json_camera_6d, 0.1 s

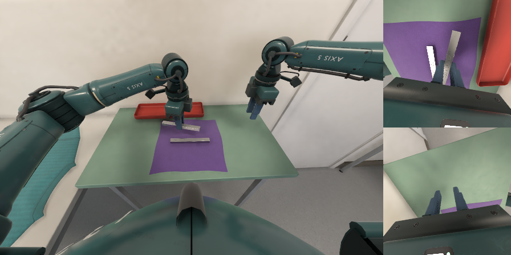R 230 -56 489, 0 71 70, 2 70 -71, 30. L -43 -12 488, 1 71 71, 25 -69 68, 15. Base. Head 0 45. Camera 389, 0 -71 -70
{"right": {"position": [0.230, -0.056, 0.489], "rotation": [1.000, -0.012, 0.018, 0.021, 0.700, -0.714], "gripper": 0.030}, "left": {"position": [-0.043, -0.012, 0.488], "rotation": [-0.969, -0.167, 0.180, 0.246, -0.689, 0.682], "gripper": 0.015}, "base": [0.000, 0.000, 0.000], "head": [-0.001, 0.781]}

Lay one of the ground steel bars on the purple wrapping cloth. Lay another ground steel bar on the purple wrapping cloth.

{"right": {"position": [0.240, -0.058, 0.491], "rotation": [1.000, -0.015, 0.014, 0.021, 0.700, -0.714], "gripper": 0.030}, "left": {"position": [-0.012, -0.001, 0.494], "rotation": [-0.999, -0.017, 0.037, 0.038, -0.707, 0.706], "gripper": 0.000}, "base": [0.000, 0.000, 0.000], "head": [0.000, 0.781]}
